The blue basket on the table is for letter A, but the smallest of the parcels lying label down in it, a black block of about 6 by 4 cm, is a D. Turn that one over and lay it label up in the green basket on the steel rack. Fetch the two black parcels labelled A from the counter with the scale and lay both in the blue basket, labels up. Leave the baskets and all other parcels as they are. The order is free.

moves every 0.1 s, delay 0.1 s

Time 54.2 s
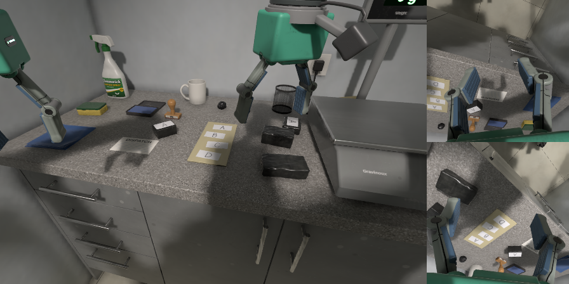C534 R522534323498600508404500472090e604496307 L439535306497600508405499469054e384469241 E488533

R502499499 B541536465
B534531470
B527524476
B519517483
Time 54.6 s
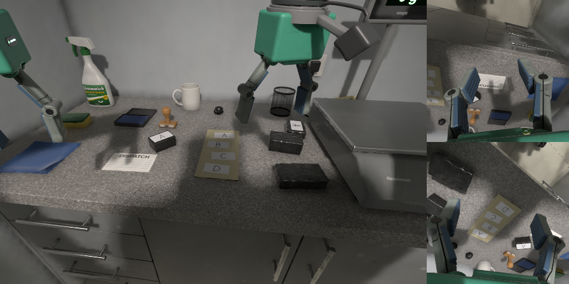C534 R522534323498600508404500472090e606496307 L439535306497600508405500469054e386469239 E488533

B510508491
hold
hold
hold
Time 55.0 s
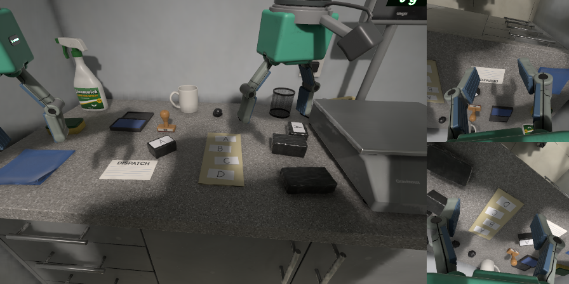C534 R523534323498600508404500472090e608496306 L440535306497600508405499469054e388469238 E488533

hold
hold
hold
hold
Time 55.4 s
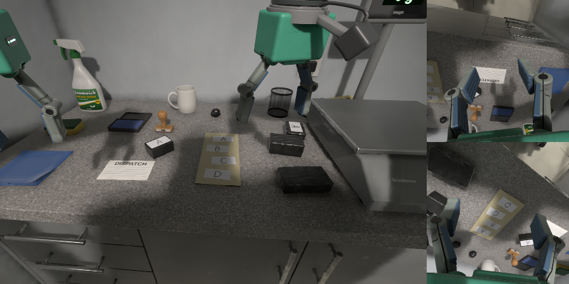C534 R522534323498600508404500472090e605496307 L439534306497600508405499469054e385469237 E488533

hold
hold
R503501505500504500508 L503502507500499500539
R507503511500510500500 L506505516501497500500
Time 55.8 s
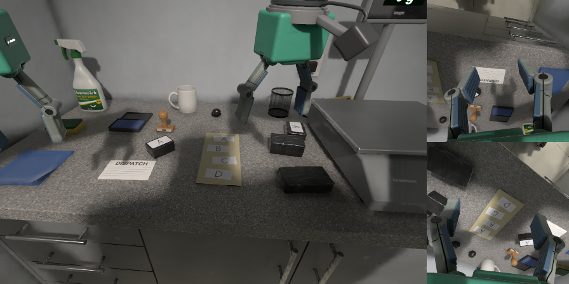C534 R522534323498600508404500472090e605496307 L439534306497600508405499469054e386469238 E488533

R513506521501518499500 L511511529501494501500
R518509529501524499500 L515515541502492501500
R522512537502530499500e505508502 L519519551502491501500e532509545
R524514542502534499500e504509504 L521521557503490501500e535515550
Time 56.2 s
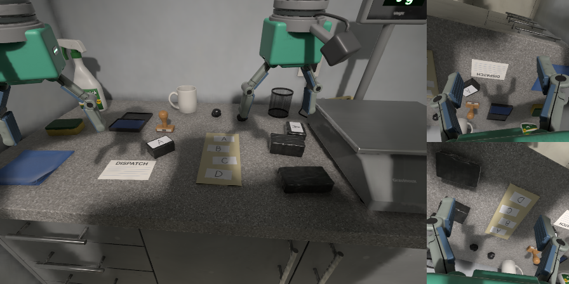C533 R527538333501600509400501499098e608497307 L444540320495599509408499461092e397470252 E488533

R525514543502535499500e502508504 L521523560503489501500
R525513543502536499500e500507505 L521523561503488501500
R525513542502536498500e497507506 L521523560503488501500
R525514543502536498500e493506508 L521522559504489501500
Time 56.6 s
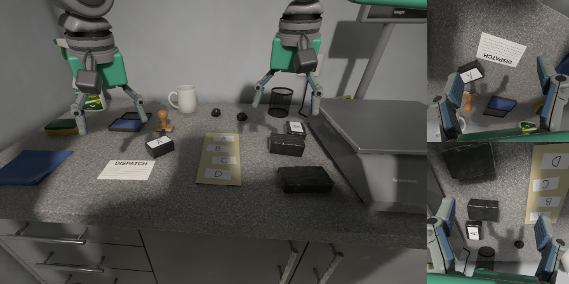C534 R538544351507599508413502549098e608500308 L452550344492599510415498447093e413479271 E488533

R524514543502536498500e491507509 L518521554504490501500
R523513542502536498500e488507510 L515517547503491500500
R523513542502535498500e485509512 L511512534503494500500
R523513542503535498500e483511514 L507508522502496500500
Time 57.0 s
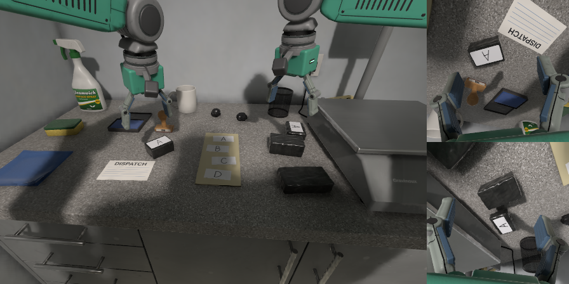C534 R548551369513599504448503586098e604503311 L460558366489599511424499436093e427494285 E488533

R523513542503536498500 L502503510502498500500
R522513541502535499500
R520512538502532499500
R518509532502527499500
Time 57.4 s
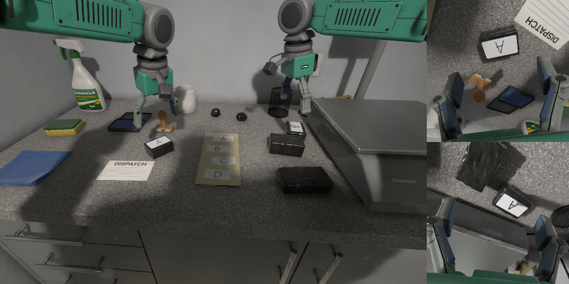C534 R558557387516599498496502600098e595508317 L461560370489599513425500434093e429496286 E488533

R513507524502520499500
R508504515502514499500
R502501507
R500498501501502500500
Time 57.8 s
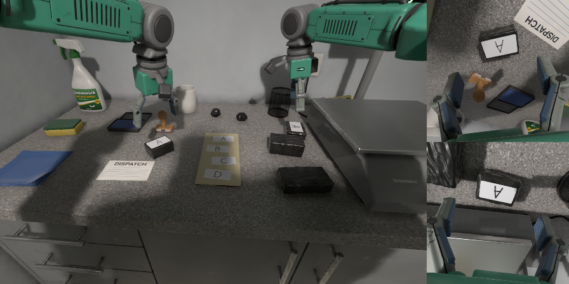C534 R564561396517598495524501597098e588511320 L461560370489599513425500434093e429496286 E488533

hold
hold
hold
hold
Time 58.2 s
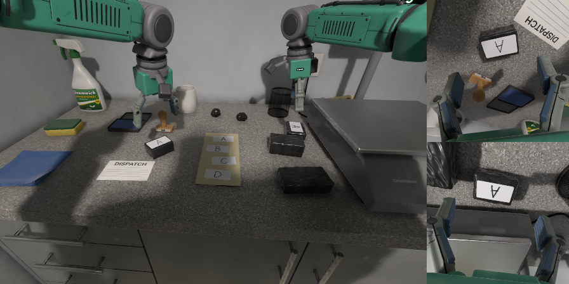C534 R564560397516599496524500597098e588511320 L461560370489599513425500434092e430496286 E488533

R498497497 L498499498
hold
R498498498 L498498498
hold
hold
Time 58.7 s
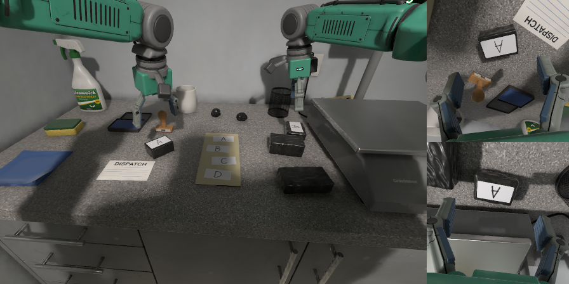C534 R563560397516599496524500597098e588511320 L461560370489599513425500434093e429496286 E488533

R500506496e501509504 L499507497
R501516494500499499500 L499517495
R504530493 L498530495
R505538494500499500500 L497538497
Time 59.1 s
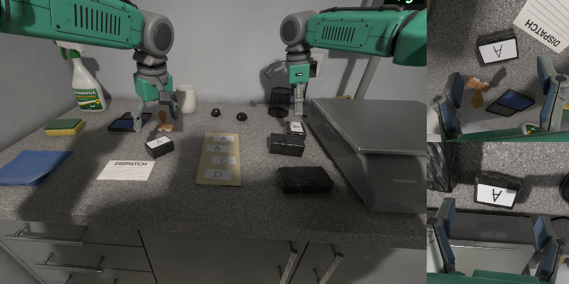C534 R564567395517598496523500597098e592513321 L461567369489599513425500434092e428497287 E488533

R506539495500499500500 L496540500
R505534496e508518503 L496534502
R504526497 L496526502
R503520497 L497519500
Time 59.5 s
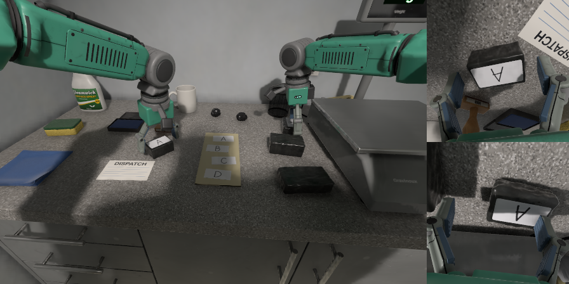C534 R566580395517599498522498598100e597518321 L459582370489599513425500434093e428503290 E488533

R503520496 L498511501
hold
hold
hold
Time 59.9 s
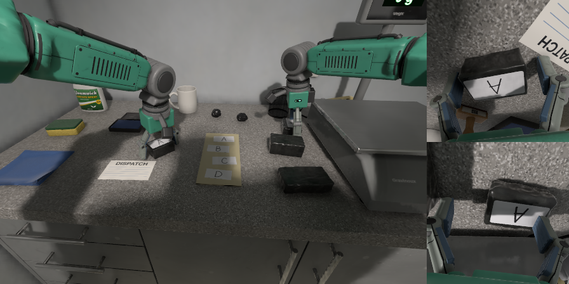C533 R567581396517599503522494597101e599518321 L459585371489598513425500434093e429505292 E488533

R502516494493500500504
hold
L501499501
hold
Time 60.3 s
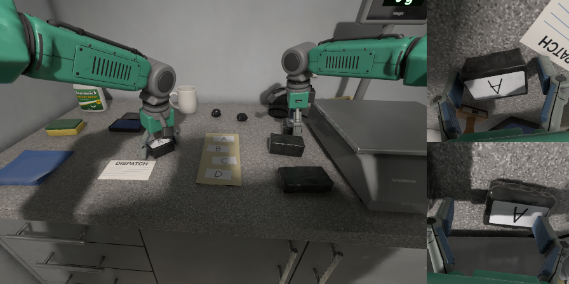C533 R567581396517599504522493597100e599518321 L459585371489598513425500434093e429505292 E488533

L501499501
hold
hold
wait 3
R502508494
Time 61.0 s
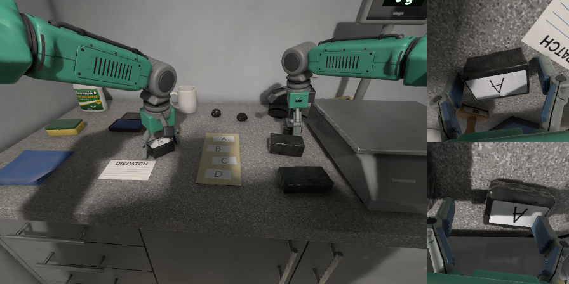C533 R567581396517599504522493597100e599518321 L460585371489599513425500434093e429505292 E488533

R502500496
R499491503
R496483511
R493482516498500499510
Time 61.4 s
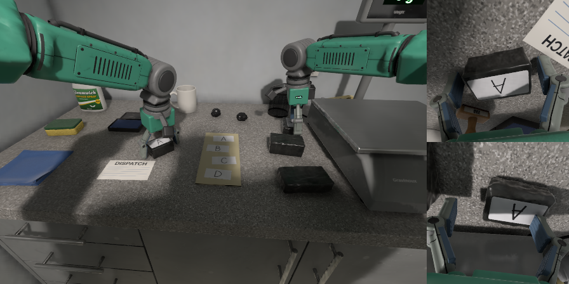C534 R566577398517599496522500598096e593518322 L459585371489599513425500434093e429505291 E488533

R492487516
R495494509
R498496502
hold
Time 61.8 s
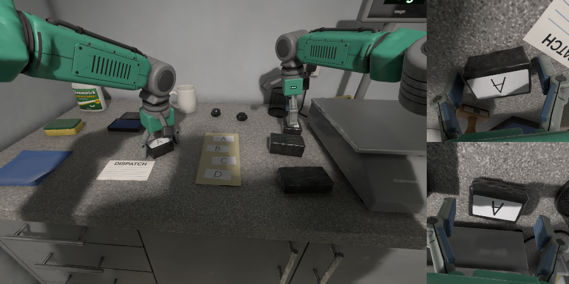C534 R564575402517598496522500598106e584520324 L459585371489599513425500434093e429504290 E488533

R500498498501500500492
hold
R499498498
hold
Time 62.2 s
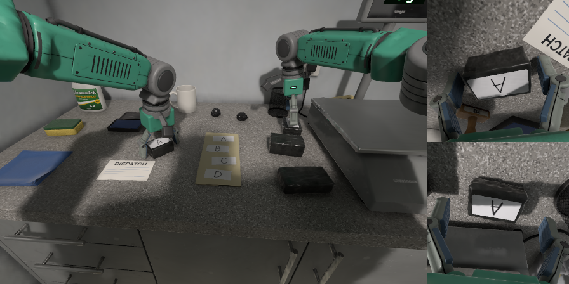C534 R564575403517598496522500598098e585519324 L459584371489599513425500434092e429504290 E488533

hold
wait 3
R500499497
hold
hold
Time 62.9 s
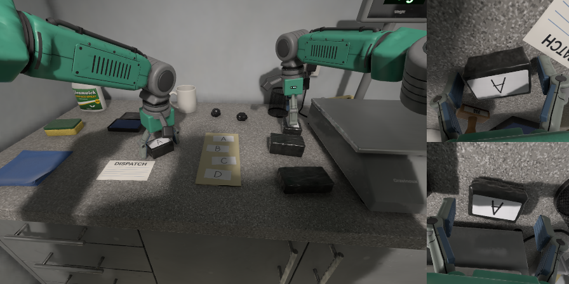C534 R564575402517598496522500598098e585519324 L459585371489599513425500434092e429504290 E488533

hold
R500503497
R501510496500501500500
R503516496e504514503
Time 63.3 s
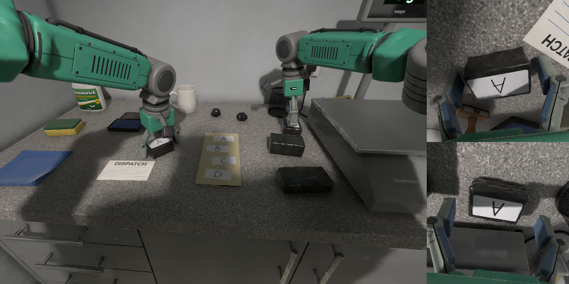C534 R565577402517598496522500597098e586520324 L459585371489599513425500434093e429504290 E488533

R504518497
R504517497
R502513497
R500506497
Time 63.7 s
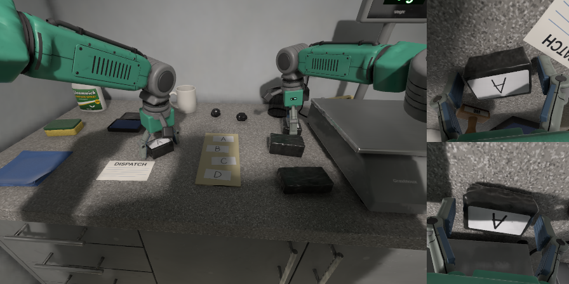C534 R566585401517598496523500597098e589524324 L459585371489599513425500434093e428504290 E488533

hold
hold
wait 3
R500498498500500500476 L499499498500500501468
hold
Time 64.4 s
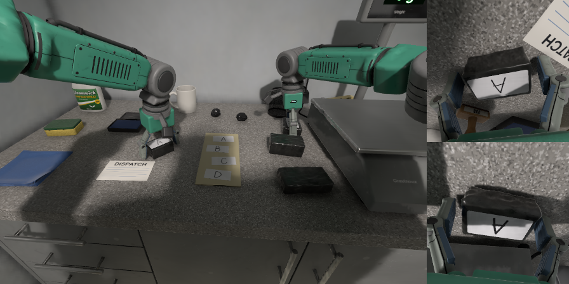C534 R566585401517598496523500597098e589524324 L459585371489599513425500434093e429504290 E488533

L499498499500500500500
R499498498 L499498499
hold
hold
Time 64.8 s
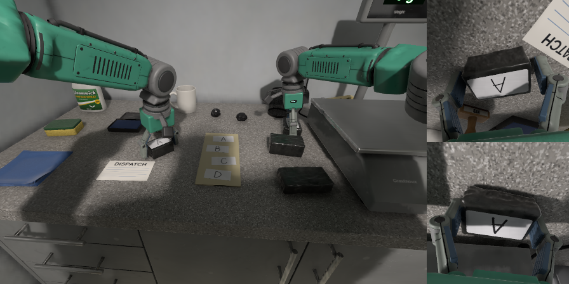C534 R566585401517598496523500597083e589524324 L459585371488598513425500434068e429504290 E488533

hold
hold
hold
L499499498500500500490
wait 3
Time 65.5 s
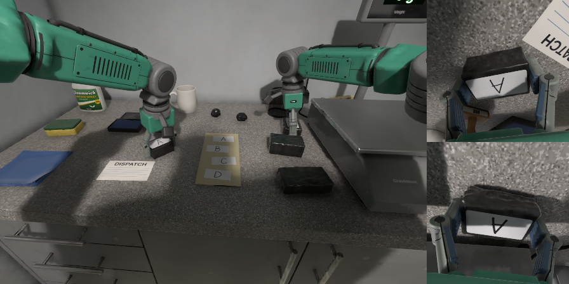C534 R566585401517598496523500597083e589524324 L459585370488598513425500434067e429504291 E488533

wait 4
L499499497
hold
hold
hold
R499490499 L499491498e498505502
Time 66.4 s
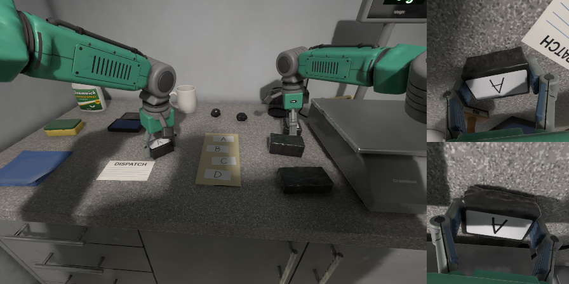C534 R566585401517598496523500597083e589524324 L459585370488598513425500434067e429504290 E488533

R499480499 L499481498
R499465498 L498466499
R499453495 L498455497
R498443490500498500500 L495444492501497500500
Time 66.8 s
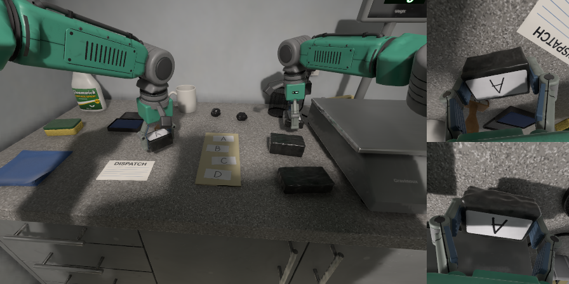C534 R566573401517598496523500597083e588518323 L459573370488598513425500434067e428500288 E488533

R495441481500496500500e502476491 L490442484500493500500
R490453465500492500500e521475485 L481452471500485500500
R487468451500489500500e534477480 L473468459500479500500
R485479442499487500500e537481478 L468479450500475500500
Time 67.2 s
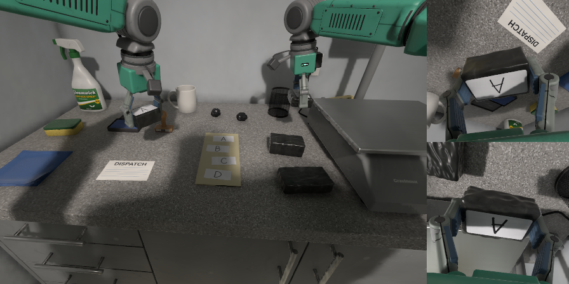C534 R563554389517598499512499599083e596506316 L452554360486598511439500421067e423485277 E488533

R483483437499486500500e534485478 L464484446499473500500e475468465
R482486435499485500500e530488479 L463487445499471499500e476471463
R482487435499485500500e525491480 L462488445499471499500e480474461
R484488440499486501500e519492483 L465488449499473500500e485477463
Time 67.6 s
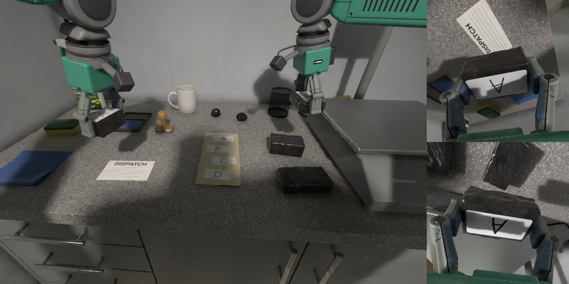C534 R556548364518598503491499600083e610500306 L438549338484599505474501403067e413471260 E488533

R486489447498488501500e514494487 L470489455499476501500e488482467
R489492461498491500500e508496492 L478492466499482501500
R492495473499494500500 L484495477500488500500
R495497486499497500500 L491498488500493500500
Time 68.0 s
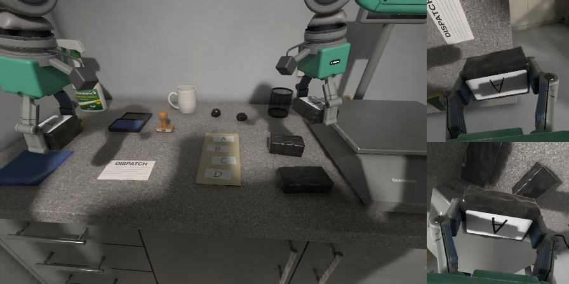C534 R552545347517598505478499598083e615498302 L428546324483598500500500400067e408465248 E488533

hold
L499499499
R499499499
hold
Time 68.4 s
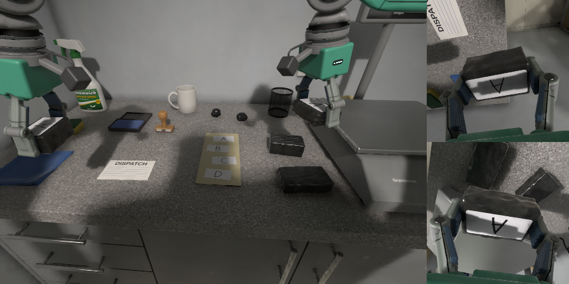C534 R551545346517599504477500597083e615497301 L427545323483598500503500400067e408464247 E488533

hold
hold
hold
R499498499
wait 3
B498497500
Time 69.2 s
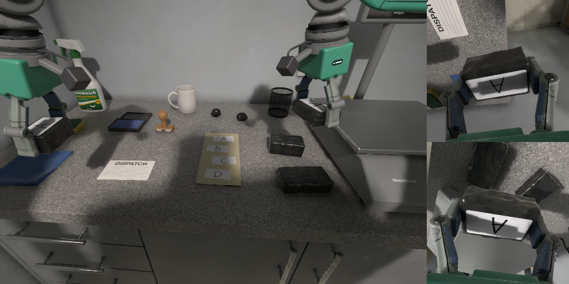C534 R551545346517599504477500597083e615497301 L427545323483598500503500400067e408464247 E488533

B496491500
B494485501
B492479501
B490474501
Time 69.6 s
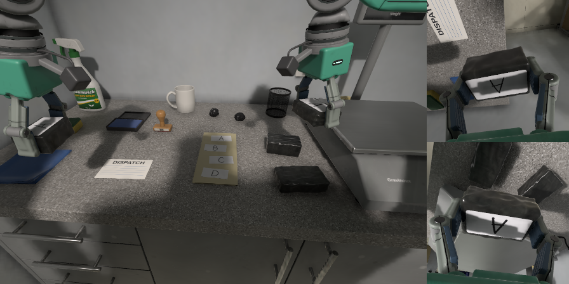C534 R552545346517598504477500597083e617497301 L428546323483599500503500400067e410464248 E488533

B488469502
R503499499 B486464502
B483459502
B482455502
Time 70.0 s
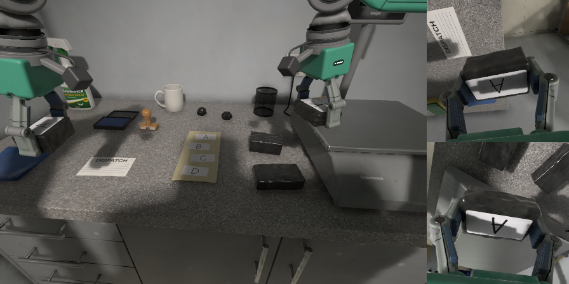C534 R552545346517598504477500597083e617497301 L428546323483599500503500400067e410464248 E488533

B480451503
B479447503
B477443503
B476440502
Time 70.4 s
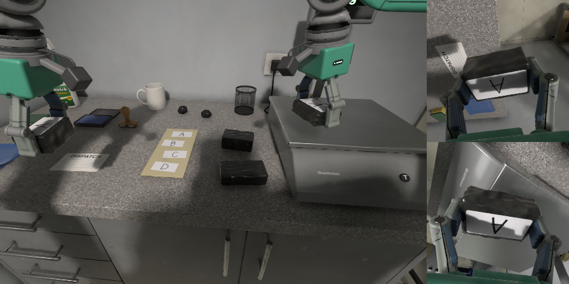C534 R552545346517598504477500597083e617497301 L428546323483599500503500400067e410464248 E488533

B475437503
B474434503
B473432503
B472430503
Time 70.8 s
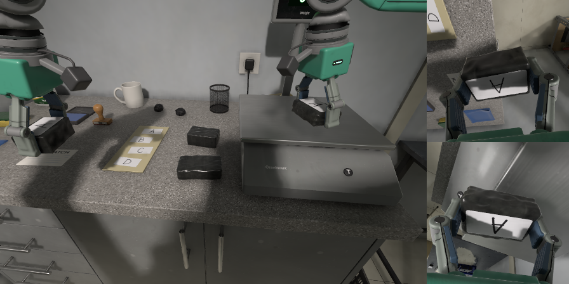C534 R552545346517598504477500597083e616497301 L428546323483599500503500400067e409464248 E488533

B472429504
B471428504
B471427503
B471427503
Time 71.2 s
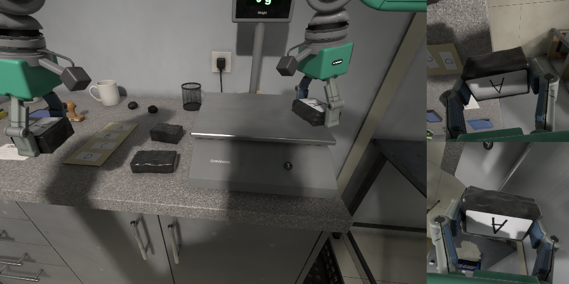C534 R551545346517598504477500597083e616497301 L427546323483598500503500400067e409464248 E488533

B471428503
B471429504
B472430504
B473431503
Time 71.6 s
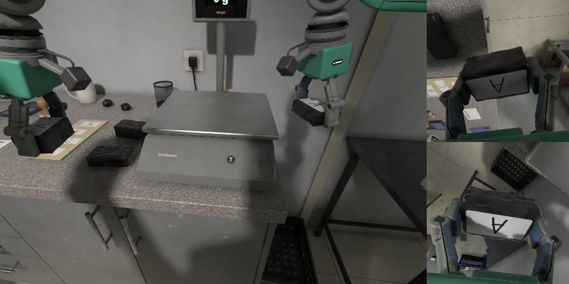C534 R551545346517599504477500597083e615497301 L427545323482598500503500400067e408464248 E488533

B474433503
B475436503
B476439503
B477442502
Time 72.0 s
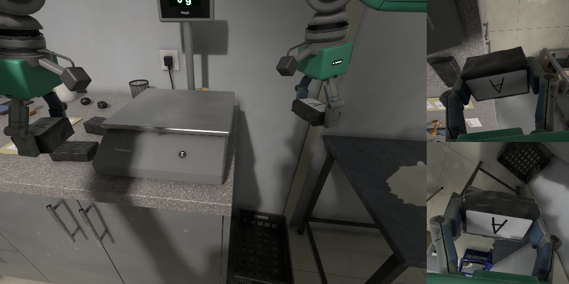C534 R551545346517599504477500597083e615497301 L427545323482598500503500400067e408464247 E488533

B478446503
B479450503
B481454502
B483458502
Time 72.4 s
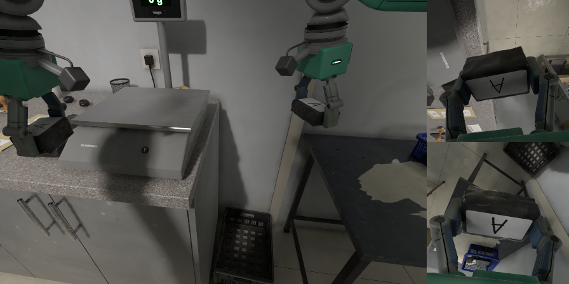C534 R551545346517599504477500597083e614497301 L427545323482598500503500400067e407464247 E488533

B485462502
B487467501
B490473501
B492479501
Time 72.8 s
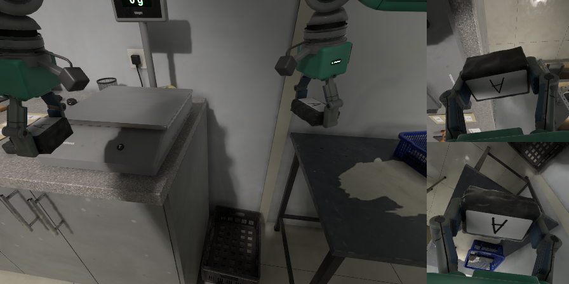C534 R550545346517599504477500597083e613497301 L427545323482598500503500400067e407464247 E488533

B493484501
B495489500
B498494500
B500494500
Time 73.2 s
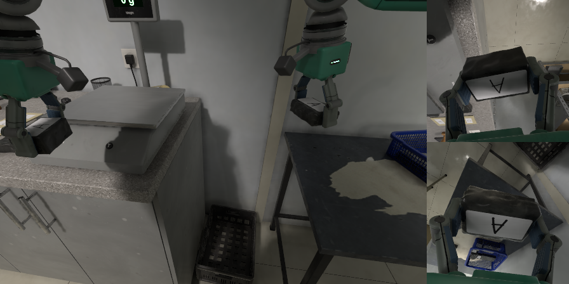C534 R550545346517599504477500597083e613497302 L426545323482598500503500400067e407464247 E488533

B501487501
B501474501
B502461501
B502450501
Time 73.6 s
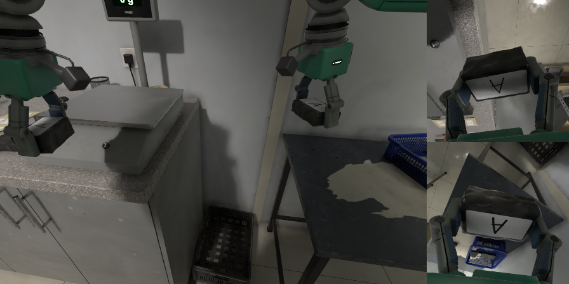C533 R552544346518598504477500597083e619497302 L428546323484599500503501400067e412464248 E488533

B502442502
B502436502
B503433502
B503433502
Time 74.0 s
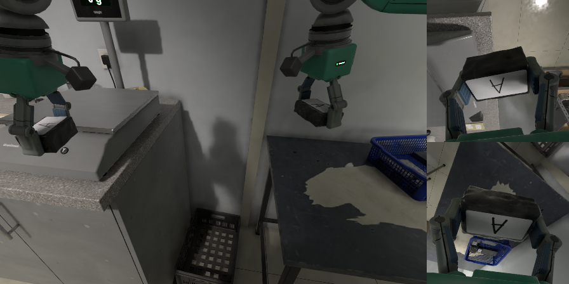C534 R553545346517599504477500597083e617498301 L429545324482598500503500400067e410464248 E488533

B503435502
B503438502
B503443501
B502451501
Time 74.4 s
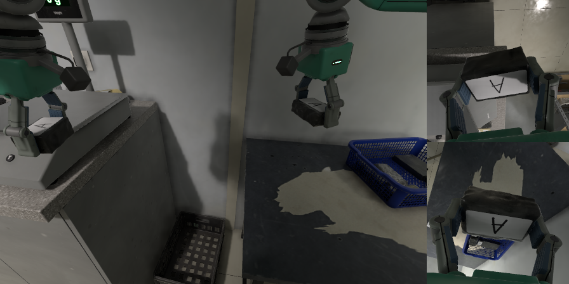C534 R551545346517599504477500597083e614497301 L427545323482598500503500400067e408464247 E488533

B501462501
B501474501
B501486500
hold
